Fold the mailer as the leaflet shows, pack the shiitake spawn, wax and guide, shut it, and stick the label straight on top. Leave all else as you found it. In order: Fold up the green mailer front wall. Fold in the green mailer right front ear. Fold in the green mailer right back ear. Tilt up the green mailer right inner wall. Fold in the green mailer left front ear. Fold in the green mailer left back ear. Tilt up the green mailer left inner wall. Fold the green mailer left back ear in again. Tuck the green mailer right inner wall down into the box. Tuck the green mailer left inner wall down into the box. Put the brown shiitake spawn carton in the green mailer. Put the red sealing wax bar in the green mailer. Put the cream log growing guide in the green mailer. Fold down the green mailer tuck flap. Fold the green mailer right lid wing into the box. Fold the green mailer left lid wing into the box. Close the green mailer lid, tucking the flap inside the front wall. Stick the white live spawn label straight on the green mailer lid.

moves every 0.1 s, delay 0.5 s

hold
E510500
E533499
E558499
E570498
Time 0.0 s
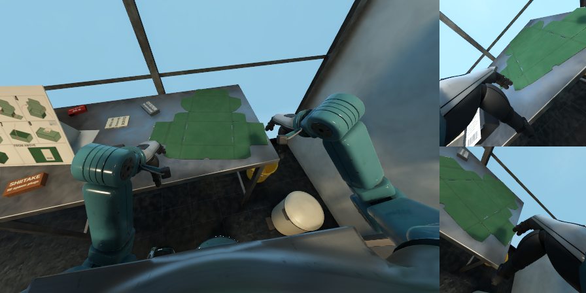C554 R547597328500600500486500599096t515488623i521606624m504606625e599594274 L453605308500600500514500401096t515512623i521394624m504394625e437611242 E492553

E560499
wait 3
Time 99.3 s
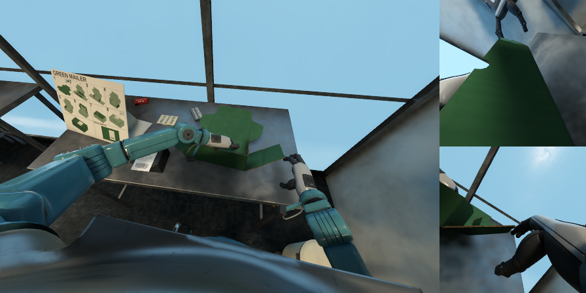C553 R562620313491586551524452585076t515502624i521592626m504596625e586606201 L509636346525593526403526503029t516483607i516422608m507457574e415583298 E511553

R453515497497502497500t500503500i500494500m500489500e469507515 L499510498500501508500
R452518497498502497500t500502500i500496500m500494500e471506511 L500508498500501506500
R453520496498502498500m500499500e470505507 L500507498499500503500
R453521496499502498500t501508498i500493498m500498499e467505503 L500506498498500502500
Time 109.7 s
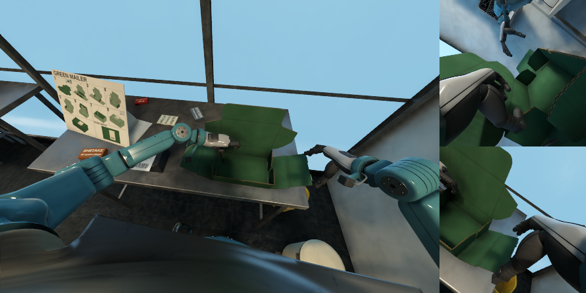C553 R580611312480598509508493599096t515488623i521606624m504606625e617589220 L512629343546586521412546508029t516484608i516422608m507457574e415590293 E511553

Lt504510496
Lt504509496
R500501502
Lt504509496
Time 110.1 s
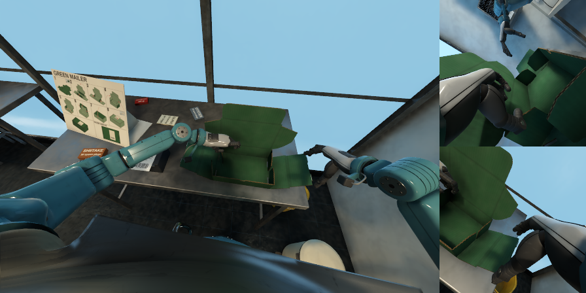C553 R580611312480598509508493599096t515488623i521606624m504606625e616589220 L512629343546586521411546508029t516484608i516422608m507457574e414589293 E511553

Lt504509496
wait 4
Lt505510497
hold
hold
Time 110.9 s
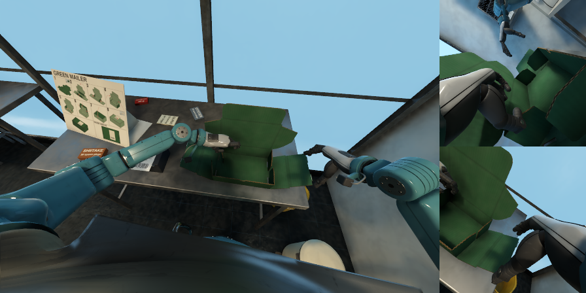C553 R580612312480598509508493599096t515488623i521606624m504606625e616589220 L512629343546586521411546508028t516483606i516422608m507457574e414590293 E511553

hold
hold
hold
hold
hold
hold
hold
hold
hold
hold
Lt505510498
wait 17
R514515493504503509500e504491468
R528529484508507519500
R535536478510508523500
R534538480511508522500
R527539487508507516500
R517540493505505510500 Lt504510498
R502536498503503505500
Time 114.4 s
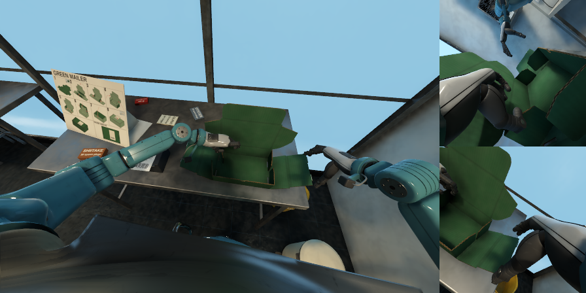C553 R582614311475596511510491599096t515488623i521606624m504606625e617588215 L512629343547586521412546508028t517482607i516422608m507457574e415590292 E511553

R490528502
R479514504
R473501506499500498500
R473488506499500495500e477520495
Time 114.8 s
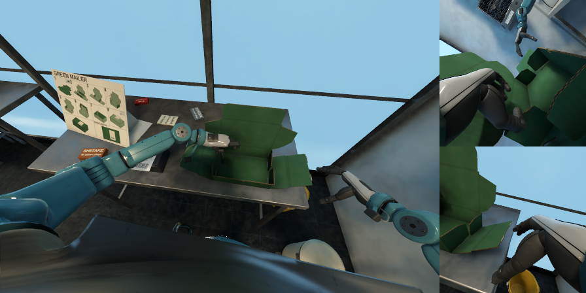C553 R595629303450582528525483595096t515488623i521606624m504606625e616582196 L512629344546586521412546508028t517483607i516422608m507457574e415590293 E511553

R477479505500501491500 Lt504510499
R478476504501502489500
R478476505502502487500
R476480506503502487500
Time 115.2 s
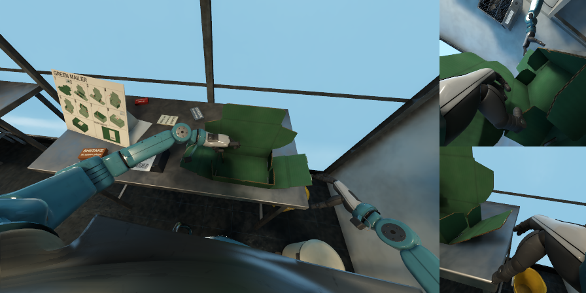C553 R592641303447579531528481594096t515488623i521606624m504606625e611587196 L512629343546586521411546508028t516483607i516422608m507457574e415590293 E511553

R474483506504503487500
R481489505503502491500
R492496503502501496500
hold
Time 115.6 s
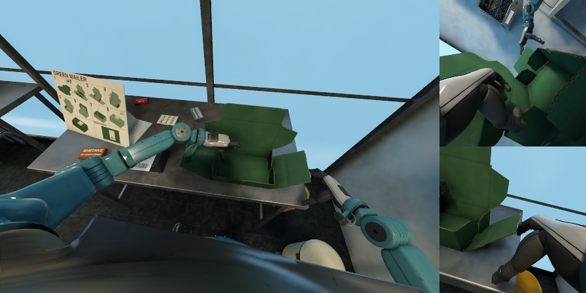C553 R581633304456584532527478594096t515488623i521606624m504606625e600596194 L512629343546586521411546508028t516483607i516422608m507457574e414590293 E511553

hold
hold
hold
hold
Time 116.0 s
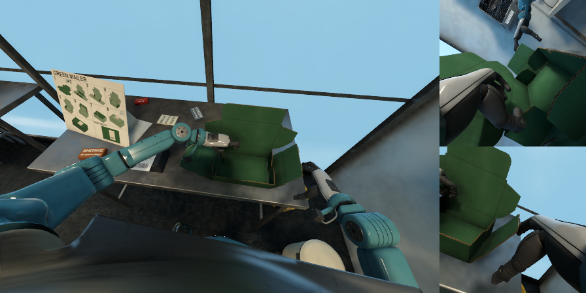C553 R572625306473588538526469591096t515488623i521606624m504606625e585604195 L512629343546586521412546508028t517483607i516422608m507457574e415590293 E511553

hold
hold
Lt504511499
hold
hold
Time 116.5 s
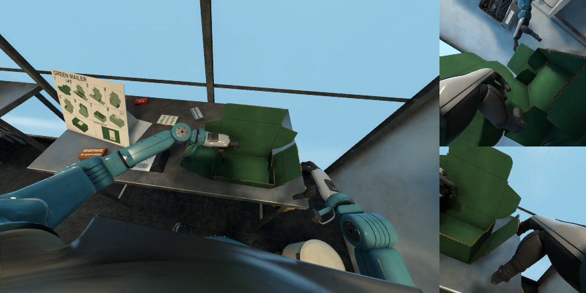C553 R572625306473588539526468591096t515488623i521606624m504606625e584604194 L512629343546586521411546508028t517483607i516422608m507457574e414590293 E511553

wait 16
R488498504503501497500
R476495506507502494500
R470495507509503492500e458508495 Lt503510499
R471498508510504491500i500499500e461504494
R471502508511504490500e463501494
R472504507511502491500e466499494
R482503505507501494500e479499496 Lt504511499
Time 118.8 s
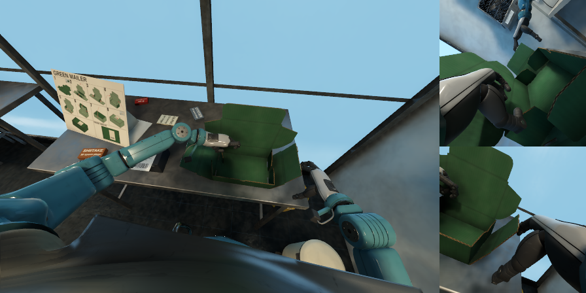C553 R570625306475588541526466590096t515488623i521606624m504606625e581605194 L512629343546586521411546508028t517483607i516422608m507457574e414589293 E511553

Ri501501500e493499499
hold
hold
hold
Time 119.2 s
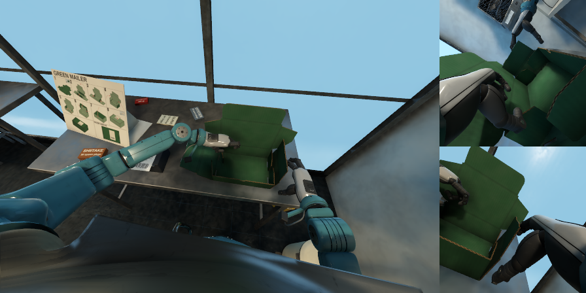C553 R558624310489583555525449582096t515488623i521605624m504606625e564607192 L512629343546586521411546508028t516483607i516422608m507457574e414590293 E511553

hold
Ri502500500
R499500502
hold
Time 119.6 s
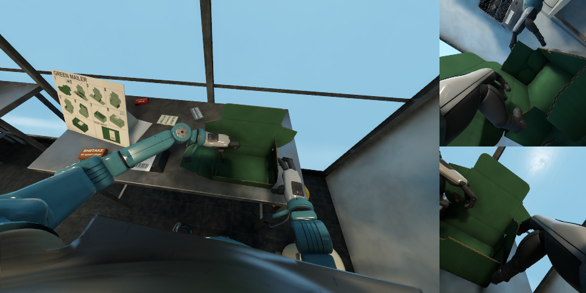C553 R554624311494580560524443579096t515488623i520606624m504606625e558607191 L512629343546586521411546508028t516483608i516422608m507457574e414590293 E511553

Lt505511499
hold
Rt500504501i501497501m500498500
R499500503t500512502i501490502m500492501
R498500504501500500500t500517501i500485501m500487500
R498502505503500499500i500486500m500488500
R497503506505501499500t500502500i501489500m500488500
R496504506506501498500t500504501i501498501m500500501
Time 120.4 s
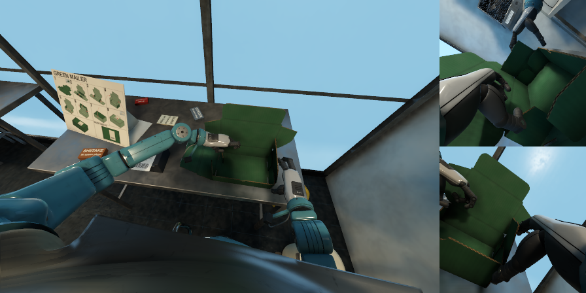C553 R554624311494580560524443579096t515488623i521605624m504606625e558607191 L512629343546586521411546508029t516483608i516422608m507457574e414590293 E511553

R495504505505501497500m500503500
R491504506500500496500t501511500i501495500m500499499e496502504
R487503507494499495500m500496499
R485503508490498495500i501495500
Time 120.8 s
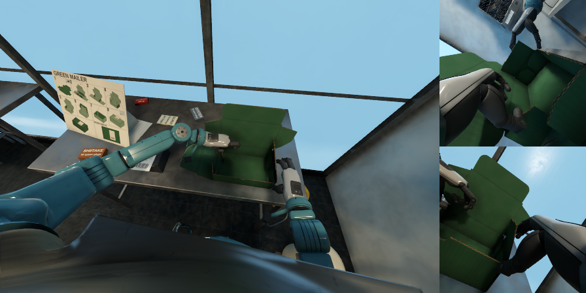C553 R553624312495578563524440576074t515503624i520593625m504593625e557607192 L512629343546586521411546508029t516483608i516422608m507457574e414590293 E511553

R483504508488498495500e510508519
R483508508486498496500e514510524
R485511507484499496500t503507500i501496500m500498500e514510528 L499517499
R484514507483499497500m500497500e510509531
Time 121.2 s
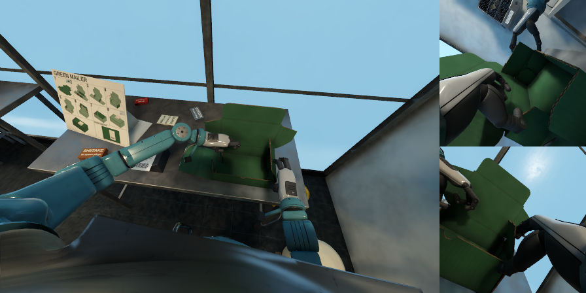C553 R551625314499576565521437574070t512505625i520590625m504591625e552606192 L512629344546586521411546508029t516484608i516422608m507457574e414589293 E511553

R482516508483499499500t502506500i501495500e505507532
R486513506488499500500t502506500i501495500m500497500e503505524
R493508503t502506500i500496500
Rt502506500m500496500
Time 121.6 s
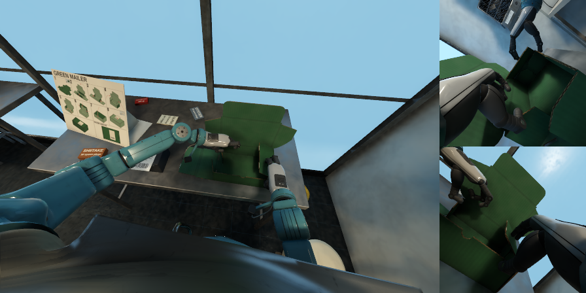C553 R545627315503586550516450585064t513509624i520588625m504589625e555609199 L512629344546586521411546508029t516484608i516422608m507457574e414589293 E511553

Rt502504500i500499500
R500504502498500500500t502502500i500501500
R500507503496500499500t502501500i500502500m500497500e505501508
R500512503492500498500e511502515
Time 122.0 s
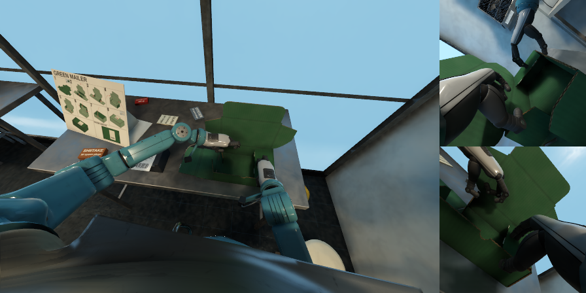C553 R539631316505594534514466593058t514512624i521583625m504588625e558612211 L512629343546586521411546508029t516484608i516422608m507457574e415589293 E511553

R501515503486500498500t501501500i500502500m500498501e515502526 Lt505510499
R503513503481501499500e517501537
R506511503481501499500m500498501e517500539
R507510503483501498500t500496500i500502500m500499500e514498533
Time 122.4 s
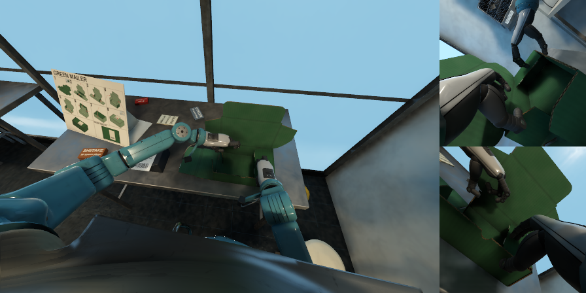C553 R539631316505594533514467593057t514513624i521582625m504587625e558613211 L512629344546586521411546508029t516484608i516422608m507457574e414589293 E511553

R507510502488501497500t500497500i501500500m500498500e509497522
R507510501493500497500t500495500i500502500m500501500
R508509497497493498500i500502500
R508508493500483501500t500497500
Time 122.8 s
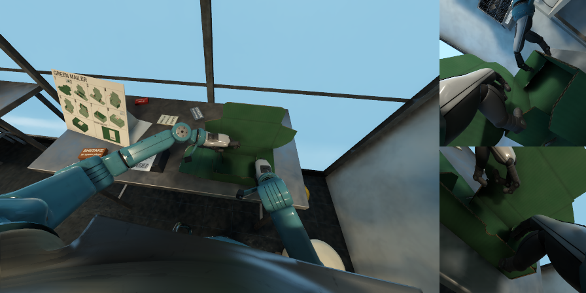C553 R540636316508599513514486598057t515513624i521584625m504586625e564613222 L512629343546586521411546508029t516484608i516422608m507457574e415589293 E511553

R509506491502475502500
R511504491503471503500m499500500
R511502494503470503500
R511501498503469502500
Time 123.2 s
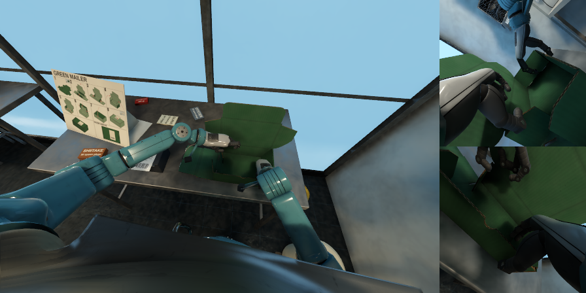C553 R542640315513599499513500599061t515509624i521585625m504586625e568613231 L512629343546586521411546508029t516483608i516422608m507457574e415589293 E511553

R511501502503469501500m500498500
R511501505503469500500m500497500
R511501507503469499500
R510501508502469498500
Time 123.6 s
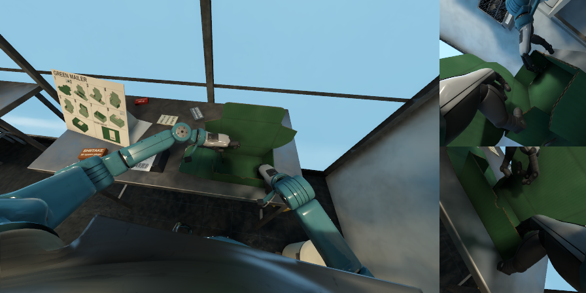C553 R546642311509599506475497597065t515507624i521587625m504589625e583610226 L512629343546586521411546508029t516483608i516422608m507457574e415589293 E511553

R508501510502469497500m499498500
R507501512502470496500 Lt506511499
R506501513502470495500
R505500512502470494500
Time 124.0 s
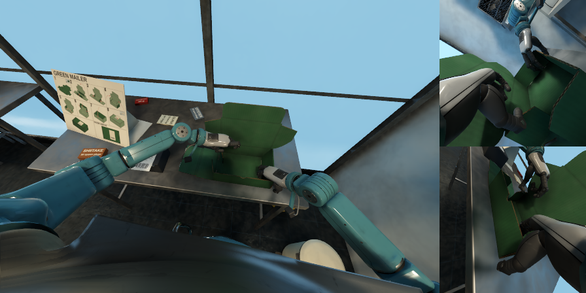C553 R551642312505599513435493576065t515507624i521587625m504588625e603600228 L512629344546586521411546508029t516483608i516422608m507457574e415589293 E511553

R503500509502478496500
hold
R500501503500498500500i500499500
R500501502m501499501
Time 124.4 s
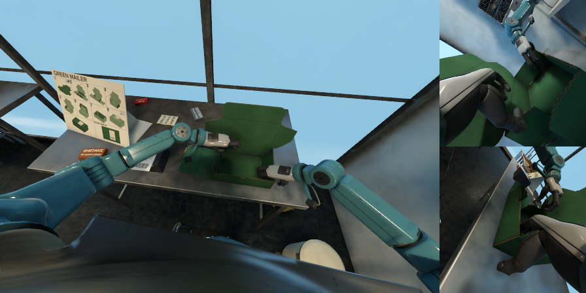C553 R554643316503598518408496539064t515507624i521587625m504587625e612591238 L512629344546586521411546508029t517483608i516422608m507457574e414589293 E511553

hold
Ri500498500
Rt501507500i500501500m500501499
Rt503523500 Lt505510499
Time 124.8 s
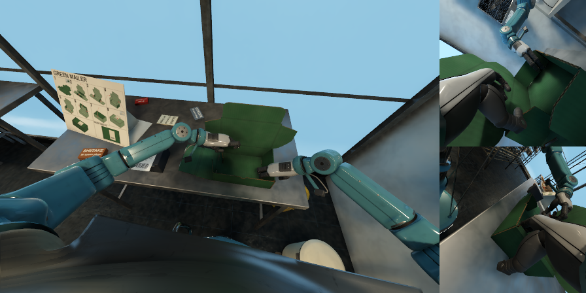C553 R555642318503598521401500515064t515507624i521587625m503586625e612588246 L512629344546586521411546508029t517484608i516422608m507457574e415589293 E511553

Rt503527500
Rt503526498i500484500m500485500
Rt503523496i500483500m499490503
Rm500480495
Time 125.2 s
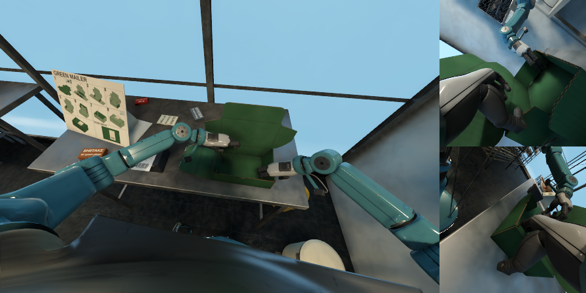C553 R555642318503598521401500514064t515507624i521587625m504586626e612588247 L512629344546586521411546508029t517484608i516422608m507457574e415589293 E511553

Rt502514496m500480493
Rt502521493m501480493
Rt502527488i500498500m501482491
Rt502529486m501482491
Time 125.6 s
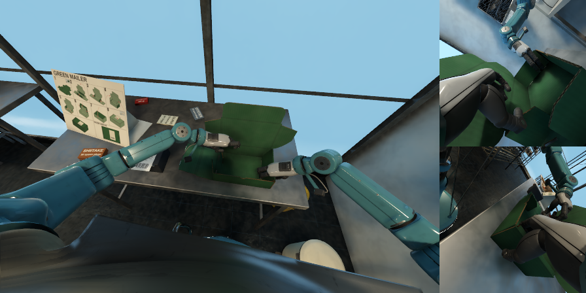C553 R555642318503598521401500514030t518536624i521582626m504580626e612588247 L512629344546586521411546508029t517483608i516422608m507457574e415589293 E511553

Rt501528486m501482491
Rt500527486m501482491
hold
L499516498
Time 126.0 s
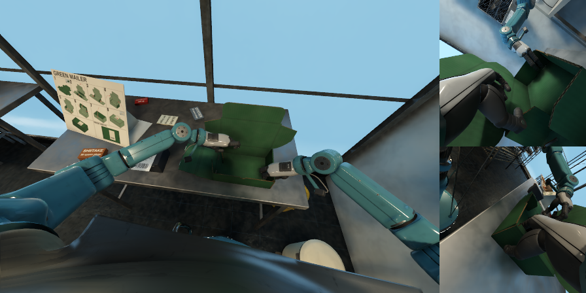C553 R555642318503598521401500514012t519543623i521572625m504567624e612588246 L512629344546586521411546508029t517483608i516422608m507457574e414589293 E511553

R497498502 L499512499
R499497502 L499508500
L499507500t504510499
hold
hold
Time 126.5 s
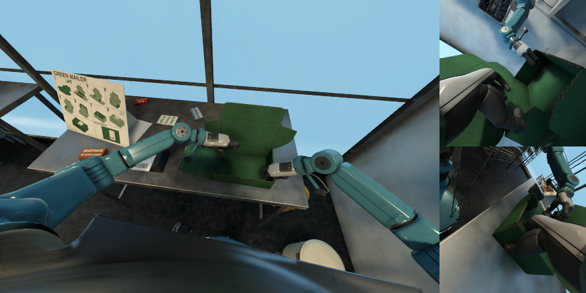C553 R556643318503598521401500514008t519545623i521571625m505567623e612587247 L512629344546586521411546508029t517483608i516422608m507457574e414589293 E511553

hold
Rt495503497i500492500m499490502 Lt502505499
Rt495505495i500484497m500486497
Rt495508493i500480494m500486497 Lt501505498
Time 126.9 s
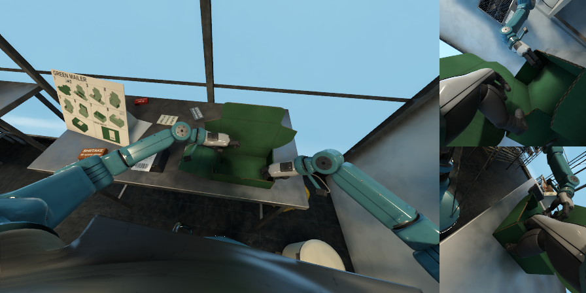C553 R556642318503598520401500514007t519547623i521571625m505568623e613587246 L511628343546586521411546508033t518488608i516422608m507457574e414589293 E511553

Rt497515491i500480493
Rt498522488i500480492m500490498 Lt500505498
Ri499481491
Ri497481491m500490498 L500510500
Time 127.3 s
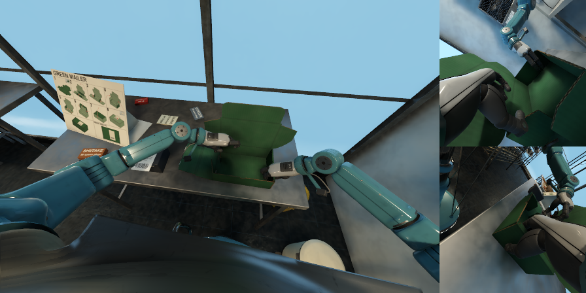C553 R556642318503598521401500514008t518544623i521568626m504567626e613587246 L511628343547586521412546508034t518489608i516422608m507457574e414589293 E511553

Rm500490498
Lt500505499
hold
hold
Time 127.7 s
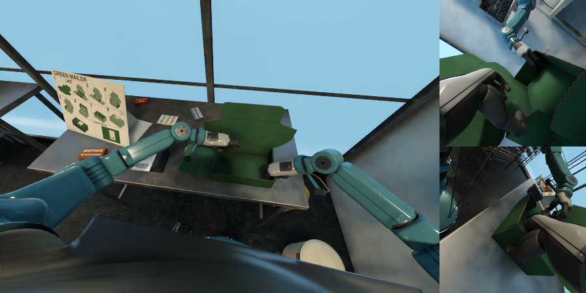C553 R555642318503598521401499515003t517542622i525560624m504561625e613587246 L512628343547586521412546508034t517489608i516422608m507457574e414589292 E511553

R501502500499500499500t499511495i498491496m500495498
R501503500t501500500i500501500m501500500
R502503501t500499500m500501500 Lt501505498
Rt500499500i500502500m500502500
R501494500t500499500i500501500m500501500
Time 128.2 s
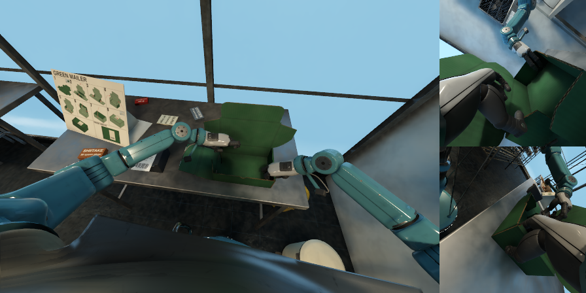C553 R555642318502598522401499515003t516541622i524559624m503560626e613587246 L512628343547586521412546508034t516489608i516422608m507457574e414589292 E511553

R501484500t500498500i500501500m500502500
R501472501t499492501i499505501m501505499
R501465501t499490502i498507501m501505498
R506467495499500498500i498507501m502503498
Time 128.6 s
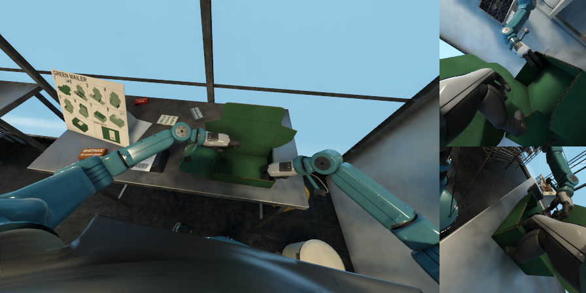C553 R555642318503598521401500515007t516539622i525562624m503562627e612588246 L512628343547586521412546508034t516488608i516422608m507457574e414589292 E511553

R510474490499500497500t500495501i497504500
R508485492i497502500m500499500
Rt500498500i498498499m500498500
Ri500497500
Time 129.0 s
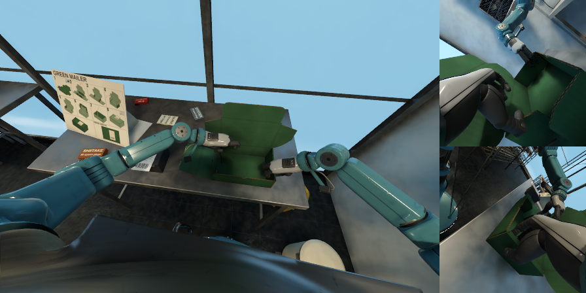C553 R556633318503598521401500515018t516535623i524568625m503567626e614585247 L512628343547586521412546508033t516488608i516422608m507457574e414589292 E511553

hold
hold
Rt498487500i500511500m500490500
Rt496472500i499522501m500481491 Lt500505499
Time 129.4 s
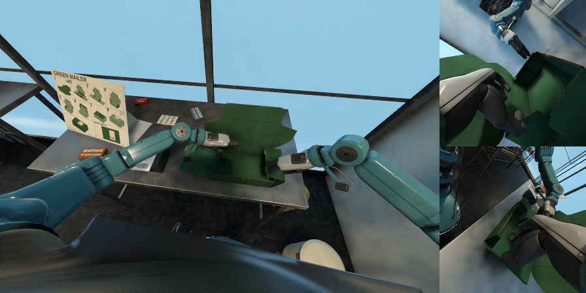C553 R559624315506598521401503515027t515528624i521573626m504568625e619580246 L512628343547586521412546508034t516488608i516422608m507457574e414589292 E511553

Rt496473500i498522500m500481490
Ri497522497m501482488
Ri497522495m501485487
Rt500498500i500510498m501486486
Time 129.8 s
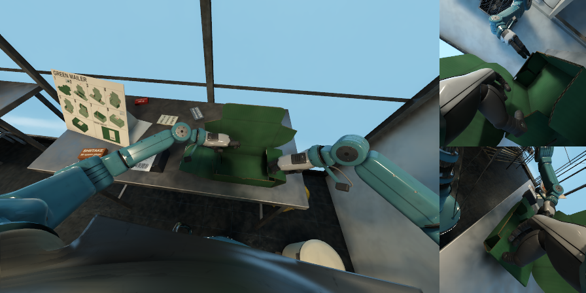C553 R559624315506598520401503515026t515527624i521570625m504567625e619580245 L512628343547586521412546508034t516488608i516422608m507457574e414589292 E511553

Ri502496501m500488486
Ri503490503m500492488
Ri502492502m500496490
Rm500499493
